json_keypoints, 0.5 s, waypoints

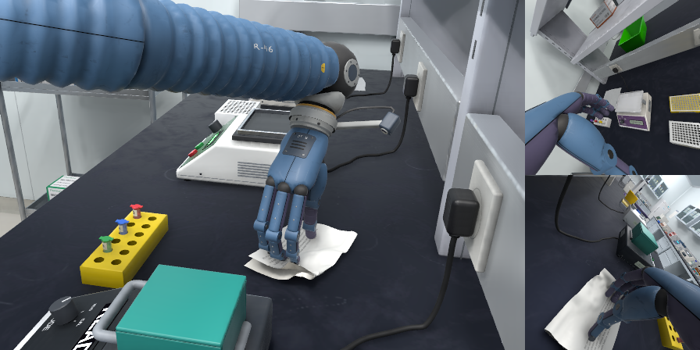R 619 -737 20, 1 1 -100, -89 -46 -1, 56, tips 16 6 144, 23 77 143, 6 77 142, -11 78 138. L 842 -83 375, 0 0 -100, -100 0 0, 116, tips 15 27 139, 23 -111 142, 6 -111 142, -10 -112 137. Camera 239 -1185 373, 52 75 -40, 83 -56 2
{"right": {"points": [617.9, -737.2, 139.9, 653.1, -718.9, 20.4, 585.5, -754.3, 19.4], "thumb": [16.1, 5.9, 143.7], "index": [23.1, 77.4, 142.5], "middle": [5.7, 77.0, 142.4], "ring": [-10.6, 78.0, 137.6]}, "left": {"points": [842.4, -83.2, 494.6, 774.4, -83.5, 374.5, 910.6, -83.1, 374.6], "thumb": [15.2, 26.8, 138.8], "index": [23.0, -110.9, 142.2], "middle": [6.0, -110.9, 142.1], "ring": [-10.5, -111.6, 137.4]}}

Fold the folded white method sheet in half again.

{"right": {"points": [617.7, -736.8, 133.6, 644.2, -722.7, 14.1, 594.2, -748.3, 13.1], "thumb": [17.1, 16.7, 144.7], "index": [23.3, 66.2, 142.3], "middle": [5.7, 65.7, 142.3], "ring": [-10.6, 67.0, 137.6]}, "left": {"points": [842.8, -82.7, 494.4, 774.5, -82.7, 374.5, 910.7, -82.4, 374.3]}}
